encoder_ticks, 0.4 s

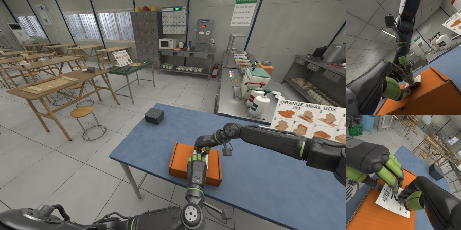R joints 89 26 -110 83 120 -41 -43, 482 -12 93, -6 -1 -100, 8 100 -1, 0, tips 15 41 124, 21 51 126, 4 49 125, -12 51 122, -28 53 109. L joints 8 9 -64 112 111 72 -107, 426 -13 108, 76 3 -65, -64 -5 -76, 25, tips 15 -27 125, 21 -67 126, 4 -67 125, -13 -67 122, -27 -69 109. Torso joints 444. Base. Camera 106 25 627, 76 23 -61, 29 -96 0
3059,2338,800,2997,3411,1578,1557,0,15,41,124,21,51,126,4,49,125,-12,51,122,-28,53,109,2140,2154,1318,3318,3306,2872,826,25,15,-27,125,21,-67,126,4,-67,125,-13,-67,122,-27,-69,109,444,0,0,2048

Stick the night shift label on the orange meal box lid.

3040,2335,801,2984,3406,1585,1546,0,15,46,122,20,47,125,4,49,124,-12,51,122,-28,52,109,2144,2152,1322,3312,3312,2868,827,25,15,-27,124,21,-66,126,4,-67,126,-13,-67,122,-27,-69,109,444,0,0,2048
